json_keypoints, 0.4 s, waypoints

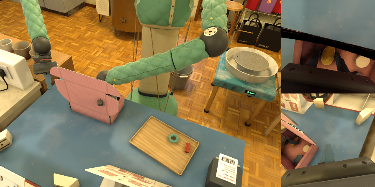R 661 -532 142, 65 29 -70, 41 -91 0, 0. L 683 -257 17, 17 -5 -98, -26 -97 0, 47. Camera 1379 -34 888, -71 -4 -71, -11 99 5
{"right": {"points": [583.6, -567.2, 225.9, 657.2, -522.9, 141.6, 665.5, -541.1, 141.6]}, "left": {"points": [662.8, -251.3, 135.1, 674.1, -289.2, 17.0, 691.6, -224.4, 16.9]}}

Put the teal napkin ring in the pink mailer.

{"right": {"points": [583.7, -567.1, 225.8, 657.3, -522.9, 141.4, 665.6, -541.1, 141.5]}, "left": {"points": [664.9, -242.7, 219.0, 676.0, -280.4, 100.8, 693.5, -215.6, 100.7]}}
